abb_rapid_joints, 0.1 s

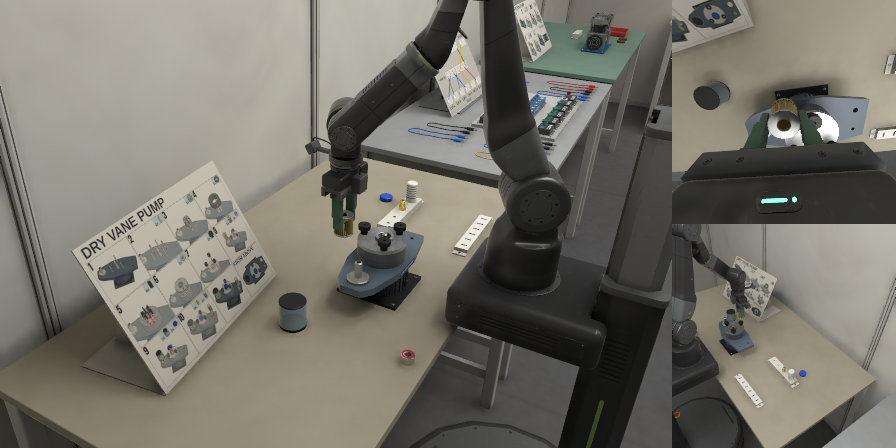R joints -25 27 109 -1 43 28, 420 96 172, 1 -1 -100, -5 -100 1, 40. Torso joints 525. Base. Camera -133 1116 799, 43 -76 -48, -87 -50 1
MoveAbsJ [-25.3,27.2,109.1,-0.7,43.4,28.4], vmax, fine, tool0;
g_MoveTo 40.0;
Set_torso [524.9];
Set_base [0.0,0.0,0.0];

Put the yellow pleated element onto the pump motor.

MoveAbsJ [-32.8,23.8,112.4,0.1,43.8,33.4], vmax, fine, tool0;
g_MoveTo 30.3;
